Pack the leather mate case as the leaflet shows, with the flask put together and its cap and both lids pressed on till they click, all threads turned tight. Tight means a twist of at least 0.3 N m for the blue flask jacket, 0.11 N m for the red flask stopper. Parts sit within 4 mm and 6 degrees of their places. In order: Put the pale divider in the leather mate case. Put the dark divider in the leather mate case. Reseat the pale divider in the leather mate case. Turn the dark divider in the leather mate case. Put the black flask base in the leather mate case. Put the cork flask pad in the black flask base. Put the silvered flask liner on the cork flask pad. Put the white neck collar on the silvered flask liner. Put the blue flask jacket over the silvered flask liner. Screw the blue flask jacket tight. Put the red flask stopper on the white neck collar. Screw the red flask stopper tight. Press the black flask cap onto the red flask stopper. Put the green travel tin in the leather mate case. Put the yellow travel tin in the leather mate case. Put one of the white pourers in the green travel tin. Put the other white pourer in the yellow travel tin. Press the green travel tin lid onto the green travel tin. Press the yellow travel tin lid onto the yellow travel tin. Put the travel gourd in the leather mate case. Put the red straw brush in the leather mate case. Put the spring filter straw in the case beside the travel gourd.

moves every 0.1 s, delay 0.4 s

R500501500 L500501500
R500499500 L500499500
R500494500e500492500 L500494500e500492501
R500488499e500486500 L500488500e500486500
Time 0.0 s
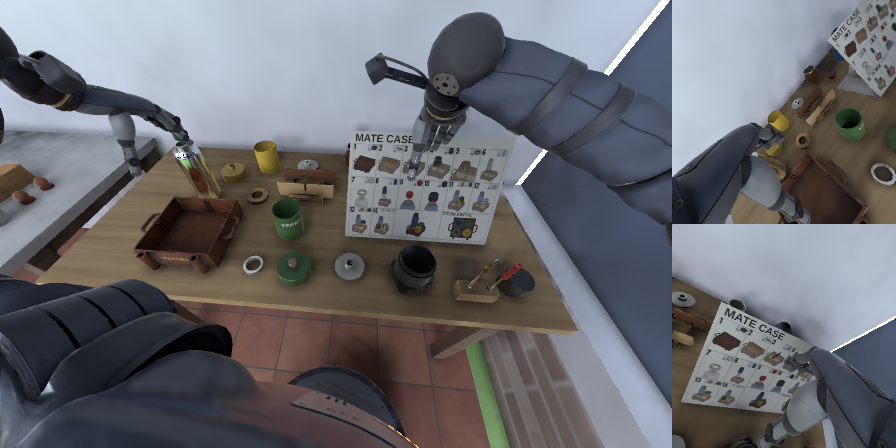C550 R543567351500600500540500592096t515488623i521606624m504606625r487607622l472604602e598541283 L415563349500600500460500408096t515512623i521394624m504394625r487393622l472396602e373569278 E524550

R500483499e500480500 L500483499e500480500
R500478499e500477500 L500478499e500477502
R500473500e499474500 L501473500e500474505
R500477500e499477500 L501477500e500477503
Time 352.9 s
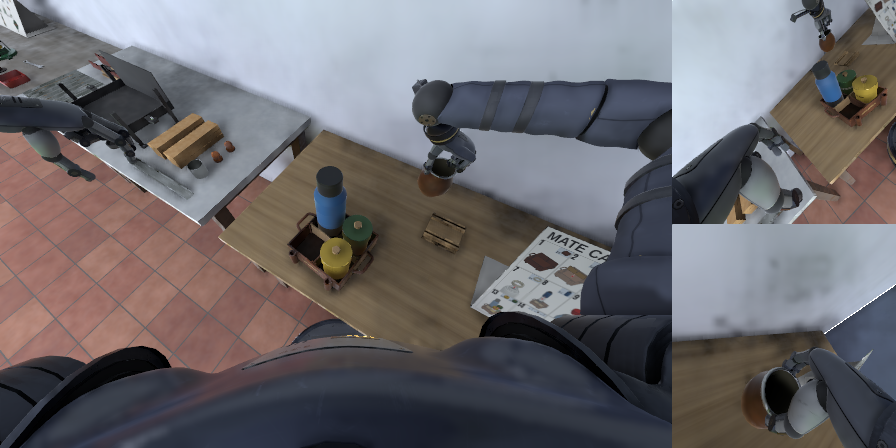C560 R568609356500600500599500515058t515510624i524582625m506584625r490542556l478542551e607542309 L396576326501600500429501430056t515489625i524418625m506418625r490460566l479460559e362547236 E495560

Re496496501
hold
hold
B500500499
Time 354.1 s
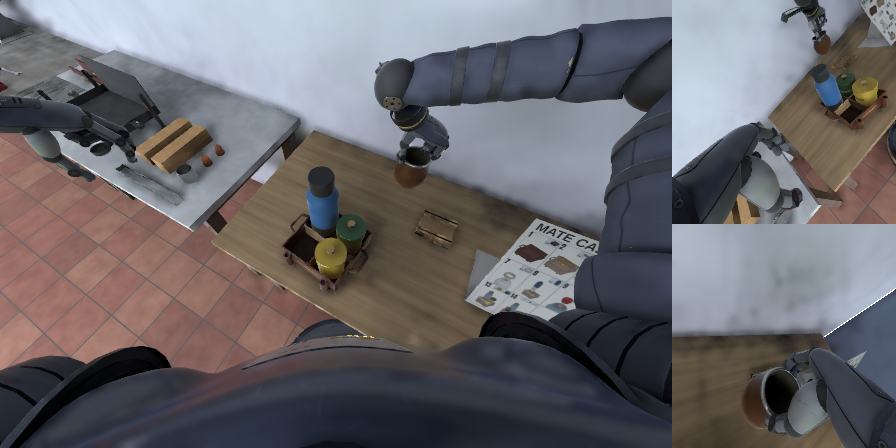C560 R551600356501600500597499523058t516510624i524582625m506584625r490542556l478542551e594530315 L396576326501600500429501430056t515489625i524418625m506418625r490460566l479460559e363547236 E495560

B500500448
L499501499 B500500461
R499500500 B500500476
R498500500 B498500491
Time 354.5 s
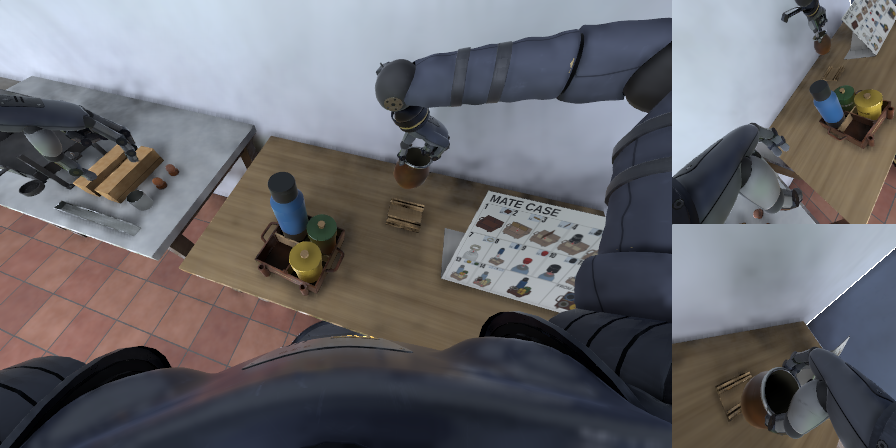C560 R552601356500600500597500523058t516510624i524582625m506583625r490543556l478542551e594530314 L396576327501600500429501430056t515489625i524418625m506418625r490460566l479460559e362546236 E495560

R497500500 L497501498 B491500500
L498501497 B478500502
R500499497500500500500 B465500501
B454500500
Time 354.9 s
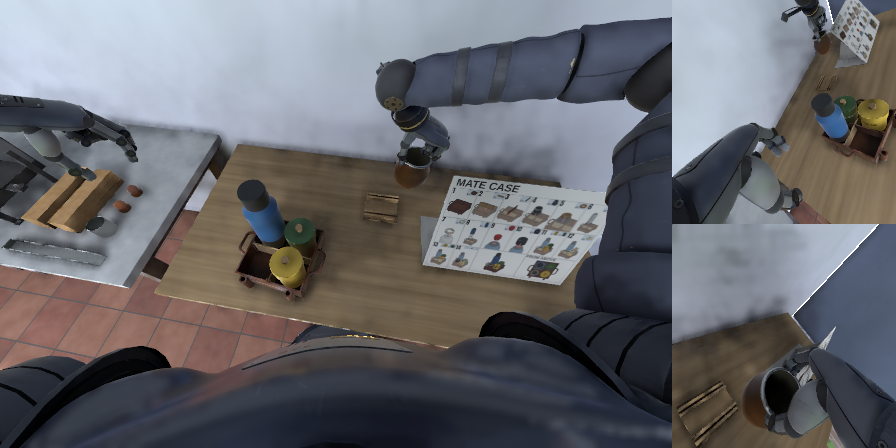C560 R551601356500600500597500523058t516510624i524582625m506583625r490543556l478542551e594530314 L396576327501600500429500430056t515489625i524418625m506418625r490460566l479460559e362546236 E495560

B445500500
B440500499
R499500499 B439500499
B441500499
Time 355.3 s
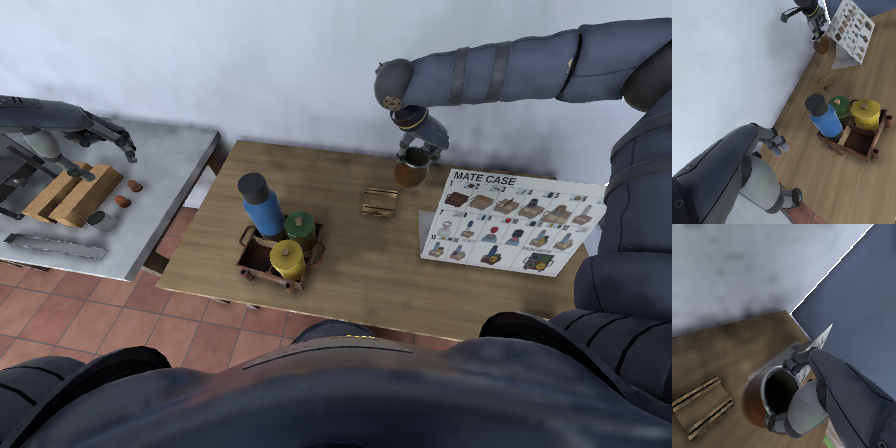C560 R551601356501600499597500523058t516510624i524582625m506583625r490543556l478542551e594530311 L396576326501600499429500430056t515489625i524418625m506418625r490460566l479460559e363546232 E495560

B446500500
B453500500
B464500500
R500502502t500518498i498489499m501492499 B476500500
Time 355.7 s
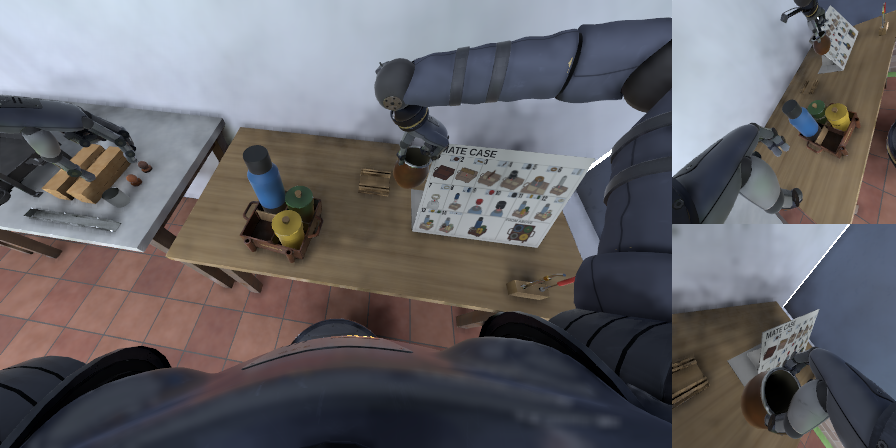C560 R551600356500600500597500523058t516510624i524582625m506583625r490543556l478542551e594530315 L396576326501600500429501430056t515489625i524418625m506418625r490460566l479460559e362547236 E495560

B490500501
B498500506
B501500517
B501500531
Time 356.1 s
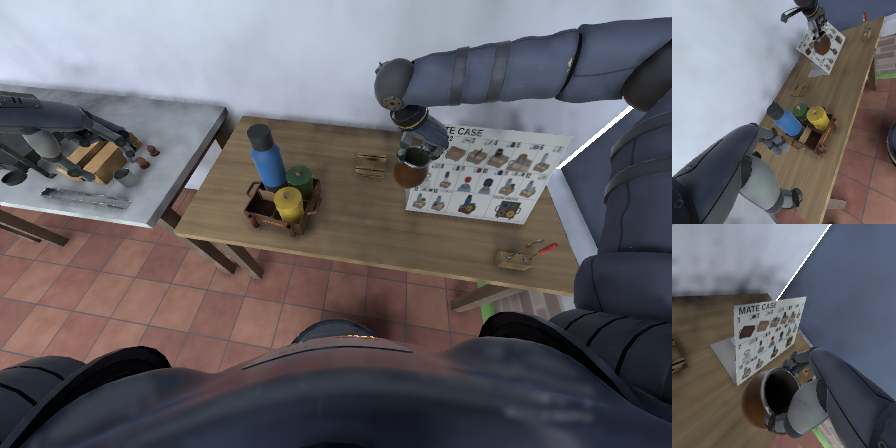C560 R551600356500600500597500523058t516510624i524582625m506583625r490543556l478542551e594530316 L396576327501600500429501430056t515489625i524418625m506418625r490460566l479460559e362547237 E495560

R498499498 L498501497 B500500544
B500500554
L498501498 B500500562
R499501501 L499501500 B500500568
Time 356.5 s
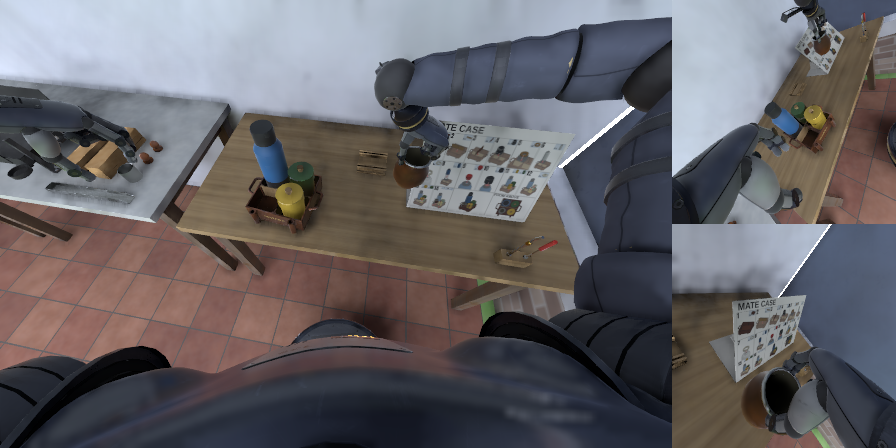C560 R551601356500600499597500523058t515510624i524582625m507584625r490543556l478542551e594530314 L396576326501600500429500430056t515489625i524418625m506418625r490460566l479460559e362546235 E495560

L500501500 B500500572
B500500574
B500500575
B500500573
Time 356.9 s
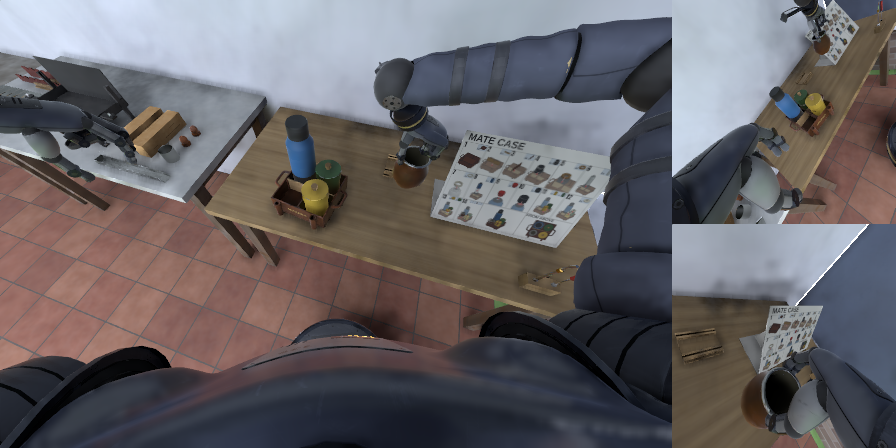C560 R551600356500600500597500523058t515510624i524582625m507584625r490543556l478542551e594530315 L396576326501600500429501430056t515489625i524418625m506418625r490460566l479460559e363547236 E495560

B500500568
B500500561
B500500552
B500500541
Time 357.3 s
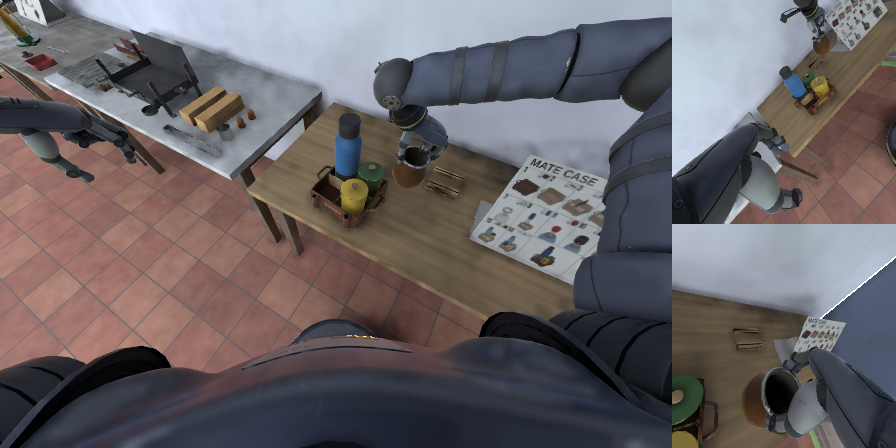C560 R551601356500600499597500523058t515510624i524582625m507584625r490543556l478542551e593530315 L395576326501600500429501430056t515489625i524418625m506418625r490460566l479460559e362547236 E495560

R501500499 L501500500 B500500529
R502501499 L502500501 B500500517
R503501500
Rt502518498 L502501501
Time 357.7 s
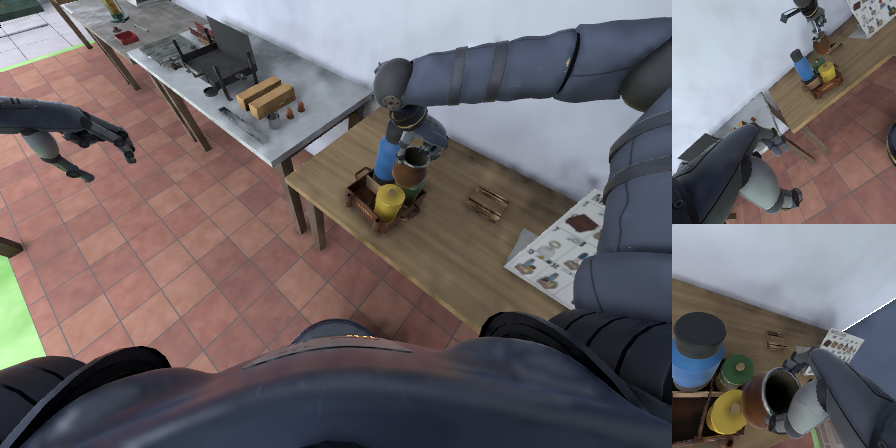C560 R551601356500600500597500523058t515510624i524582625m507584625r490543556l478542551e592530316 L395576326501600500429501430056t515489625i524418625m506418625r490460566l479460559e362547234 E495560

hold
hold
R499500499
hold
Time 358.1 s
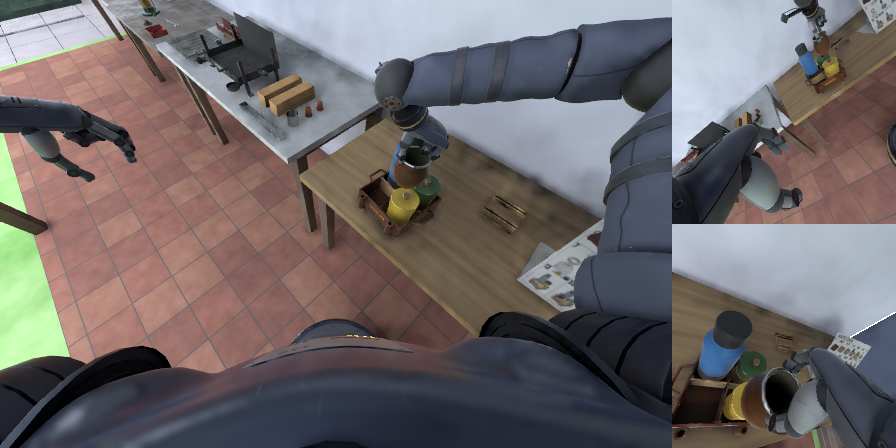C560 R551600356501600500597500523058t515510624i524582625m507584625r490543556l478542551e594530315 L396576326501600500429501430056t515489625i524418625m506418625r490460566l479460559e363547236 E495560

hold
hold
R497499506500503500500
R493501514500508500500
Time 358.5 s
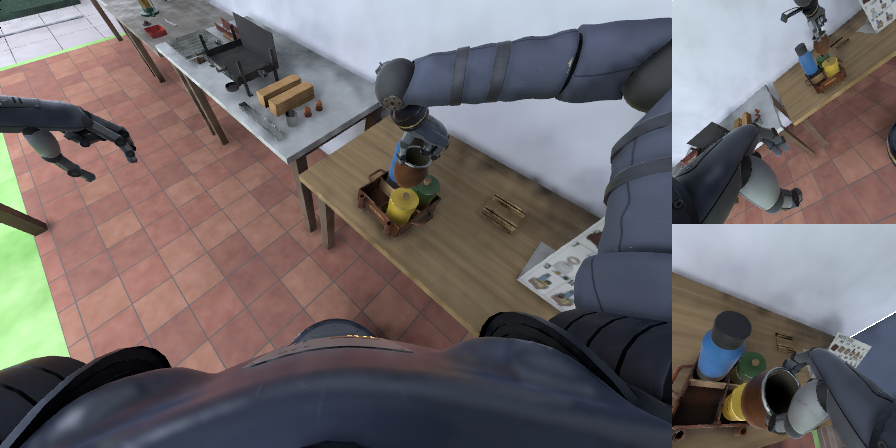C560 R551600356500600500597500523058t515510624i524582625m507584625r490543556l478542551e594530315 L396576326501600500429501430056t515489625i524418625m506418625r490460566l479460559e362547236 E495560

R488517523500512500500
R484534530500515500500
R484543532500516500500
R486546529501515500500e459531515
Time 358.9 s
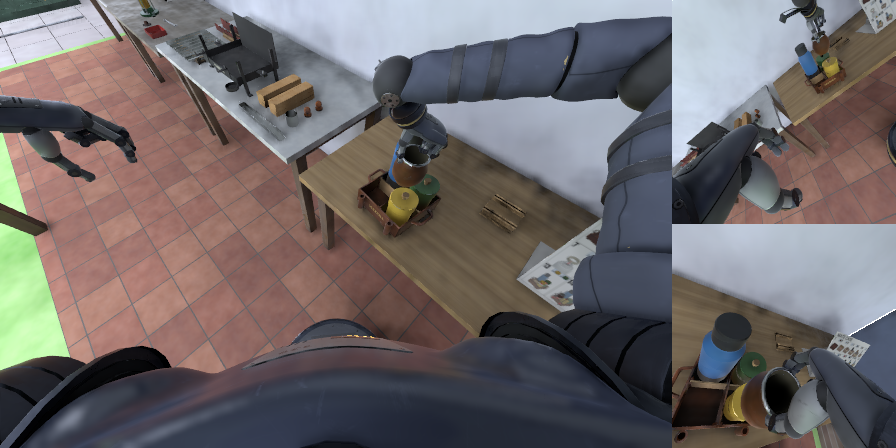C560 R550600358500600500598500519058t515510624i524582625m507584625r490543556l478542551e593530316 L396576326501600500429501430056t515489625i524418625m506418625r490460566l479460559e362547236 E495560

R489549523501512500500e463532510
R492548517501509500500e468534505
R496542509501505500500e479527502
R498532504
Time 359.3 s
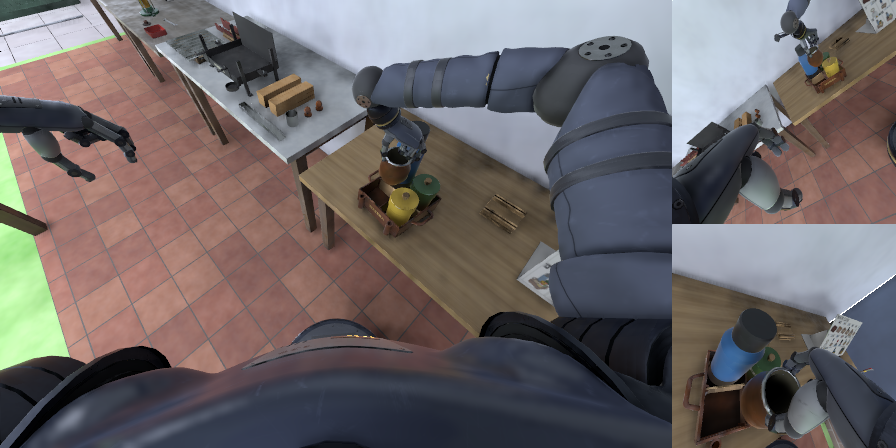C560 R543617371500600499600500494058t516510624i524582625m507584625r490543556l478542551e574543324 L396576326501600500429500430056t515489625i524418625m506418625r490460566l479460559e362547236 E495560

R500517501
hold
hold
R500500500
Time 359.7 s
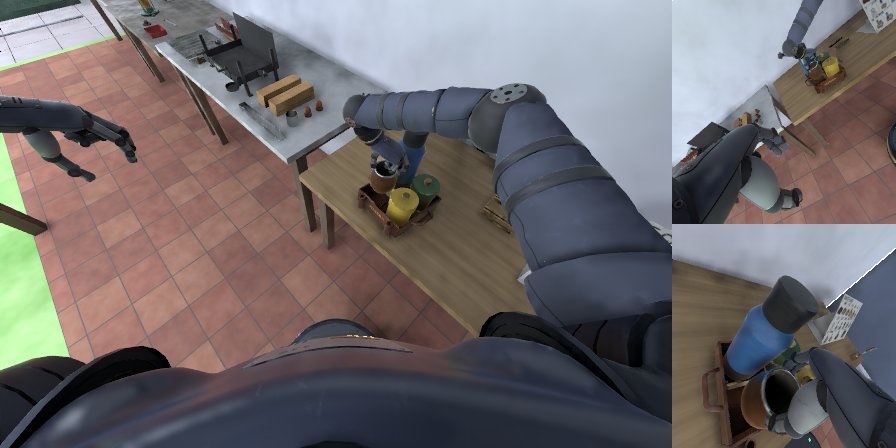C560 R541634376500600499599500485058t516510624i524582625m507584625r490543556l478542551e565554326 L396576326501600500429501430056t515489625i524418625m506418625r490460566l479460559e363547236 E495560

R500503500
R500513500
R500523499
R500530499
